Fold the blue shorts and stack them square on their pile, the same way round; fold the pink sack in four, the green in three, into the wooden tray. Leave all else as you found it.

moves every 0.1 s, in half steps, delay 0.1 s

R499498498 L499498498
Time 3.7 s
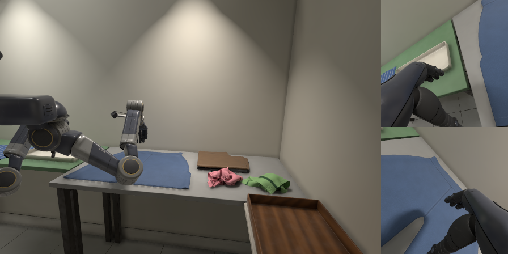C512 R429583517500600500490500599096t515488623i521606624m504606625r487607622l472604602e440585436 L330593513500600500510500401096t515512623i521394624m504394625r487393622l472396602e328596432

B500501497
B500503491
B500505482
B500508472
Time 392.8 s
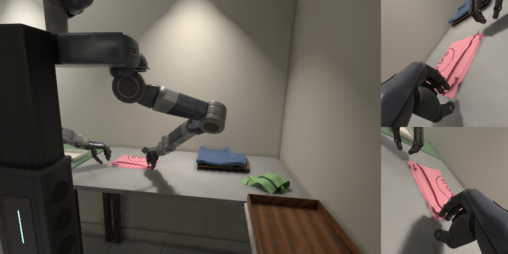C512 R448610517482595526447469579024t515527625i521567625m504567625r487567621l472569609e518530436 L379610532525595518421531446024t515473624i521434625m504433625r487433622l472431609e282532483

R500484497500496500500 L498484497500504500500
R500488497 L499490498
hold
hold
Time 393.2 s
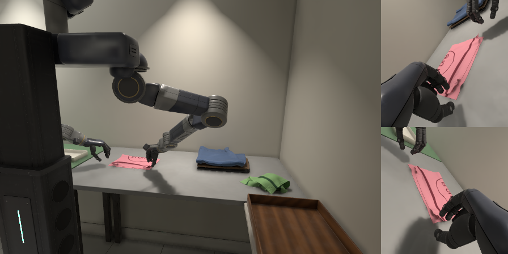C512 R448608517482595525445469578026t515526625i521567625m504567625r487568622l472570609e519528436 L378608532526595517420531448025t515473624i521433625m504433625r487432622l472431609e282529484

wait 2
B501500500
B508498500
B520494500
B528492500
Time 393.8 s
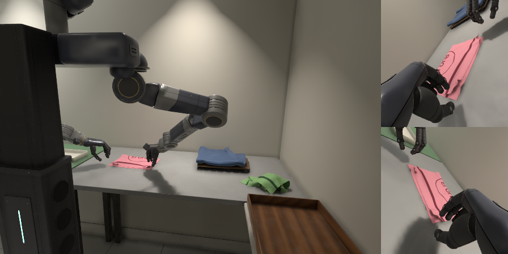C512 R448607518482595526445469578026t515526625i521567625m504567625r487568622l472570609e521528440 L379607534526595518421531448025t515473624i521433625m504433625r487432622l472431609e283529488

B526492499
B514496499
hold
hold
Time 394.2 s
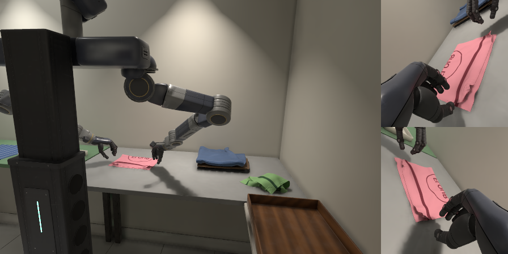C512 R454609529481595524446469578026t515526625i521567625m504567625r487568622l472570609e524528446 L385609545525595516420530448025t515473624i521433625m504433625r487432622l472431609e287529494

hold
hold
hold
hold
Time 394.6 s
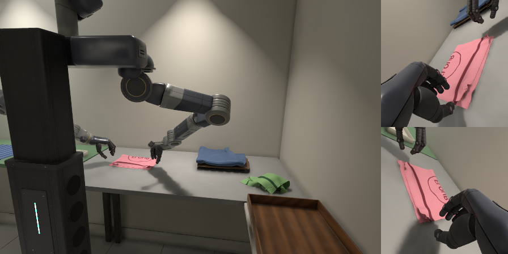C512 R452607526482595526446469578026t515526625i521567625m504567625r487568622l472570609e524528446 L383608542526595518421531448025t515473624i521433625m504433625r487432622l472431609e287529494

hold
hold
hold
R493496500499496498500i500501500 L505496504498504501500t500501500i500499500m500499500r500499500l501499500
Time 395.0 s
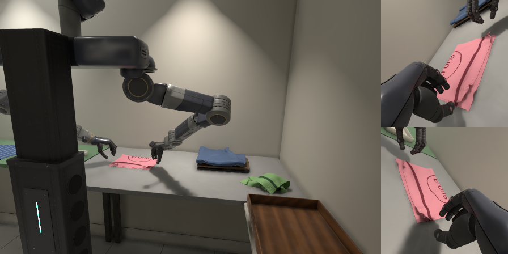C512 R453608526482595525446469578026t515526625i521567625m504567625r487568622l472570609e524528446 L383608542526595517420531448025t515473624i521433625m504433625r487432622l472431609e286529494

R484494505498490497500t500498500i500502500m500502500r500502500l500502500 L513494511498508504500t500502500i500498500m500498500r500498500l501498500
R476492508495486496500 L519492519496512505500l500498500
R470490507494482495500t500497500i500503500m500503500r500503500l500503500 L525490521496516505500t500503500i500497500m500497500r500498500l500497500
R460490507492476493500i500502500 L532490526496520508500m500498500
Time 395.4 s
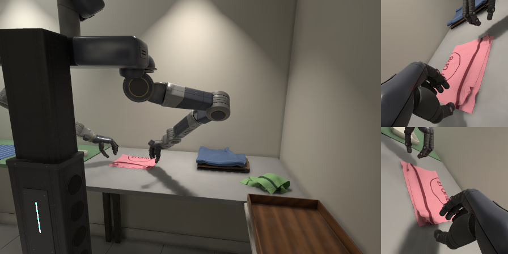C512 R449606528482596521439472574029t515525625i521569625m504569625r487570622l472571609e524521458 L386607545524596513416527453029t515475624i521431625m504431625r487430622l473429609e292521505

R453490507492474493500t500497500i500503500m500503500r500503500l500503500 L537488527494524509500t500503500i500497500m500497500r500497500l500497500
R453492510492472493500 L541488529495524511500
R453494510494472492500t500497500i500503500m500503500r500502500l500503500 L541492529497524510500t500503500i500497500m500497500r500497500l500497500
R453496510494474492500 L543494528497526510500i500498500
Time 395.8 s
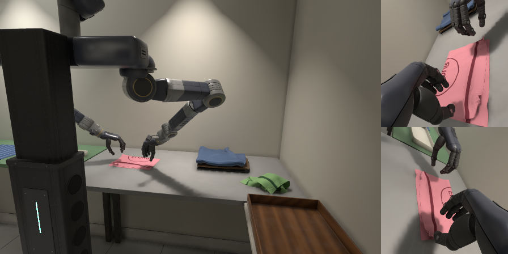C512 R439605529484598512424480561036t515522625i521572625m504572625r487573622l472575609e517510478 L394605552518598506407519468035t515478624i521428625m504428625r487427622l472425609e309507521

R454496509494476492500t501498500i500502500m500502500r500502500l501502500 L543496525499526508500t500503501i500498500m500498500r500498500l500498500
R455500510496476491500 L544500523500524510500
R455504510496476491500t500498500i500501500m500501500r500502500l500502500 L543504521500524510500i500498500m500499500r500498500l500498500
R458506511496476491500i500501500 L544506523500526510500i500499500m500499500e577506521
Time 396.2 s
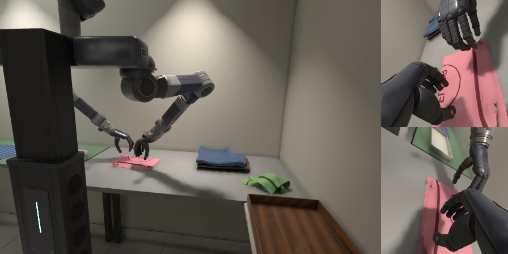C512 R429605532489599506412488546040t515520625i521574625m504575625r487575622l473577609e505502493 L404605557512599502402512486041t514481625i521426625m504425625r487425622l472423609e328501529

R458510511497476492500t500498500i500502500m500502500r500502500l500502500 L544510520501526509500t501502500i500498500m500498500r500498499l500498500e568518515
R458514511497478492500 L546514519501524509500i500499500e565530512
R461516511497480492500t500498500e466498528 L543516518501524509500i500499500e563538508
R467516509499482491500e448504533 L538518512500522507500r500499500e554544503
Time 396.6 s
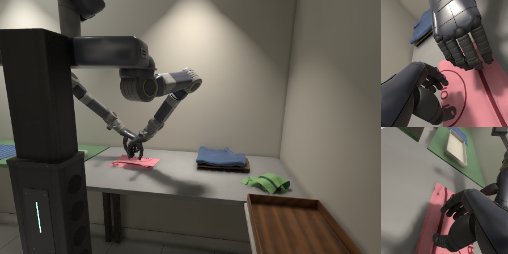C512 R420608534495600501405495530044t515518625i521576625m504576625r487577622l473579609e492501503 L414608562505600500400505506044t515483625i521424625m504424625r487423621l472421609e343506532

R475516506498484494500i500501500m500501500r500501500l500501500e448498531 L531514509500518507500i500499500m500499500l500499500e546542501
R480512503499488496500e463504520 L524512505501512504500e533534498
R485508503500494497500 L516506505501508502500e527528500
R493504500500496497500 L508504501501504502500e516516498
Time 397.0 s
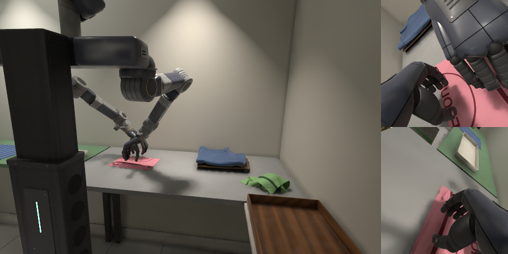C512 R415611536500600500402500520046t515517625i521577625m504577625r487578622l473580609e484501508 L420611565501600500402501518045t515483625i521423625m504423625r487423621l472420610e350513532

hold
hold
hold
R498502497 L499500498
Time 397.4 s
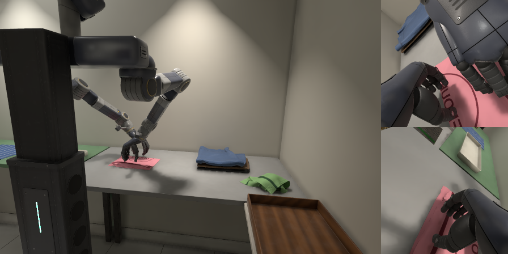C512 R415611536500600500402500519046t515517625i521577625m504577625r487578622l473580609e483501508 L420612565500600500402500519045t515483625i521423625m504423625r487423621l472420610e350513532

R498504497 L499502498e497516500
R499506498501500502500 L499506498e497522500
R499508498 L497508500499502498500e498524497
R499512498500502503500 L498512497e499522496
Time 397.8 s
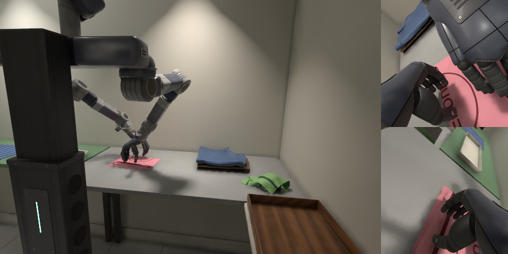C512 R414613536500600500402500519046t515517625i521577625m504577625r487578622l473580609e484503508 L420613565500600500402500520045t515483625i521423625m504423625r487423621l472420610e349517531

R500514500 L498514497500500497500e498524497
R499514498501500502500 L499512498e498524497
R499510498 L499508498e498522497
R499508498 L499506498e499514496
